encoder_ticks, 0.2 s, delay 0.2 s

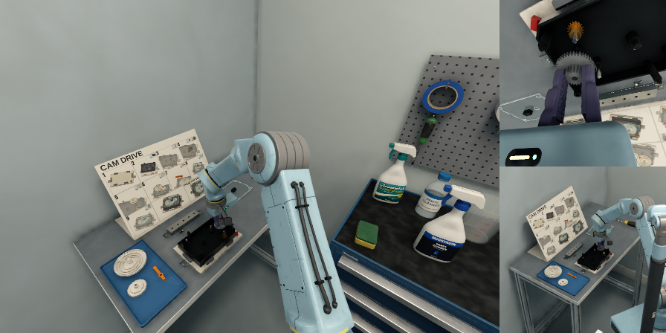R joints 10 42 22 94 -35 56 -15, 607 41 80, 0 0 -100, -35 94 0, 18. Torso joints 523. Base. Camera 23 151 682, 79 -31 -53, -37 -93 0
2163,2523,2299,3123,1653,2683,1880,18,523,0,0,2048

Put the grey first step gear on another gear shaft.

2171,2527,2312,3127,1638,2678,1897,0,523,0,0,2048
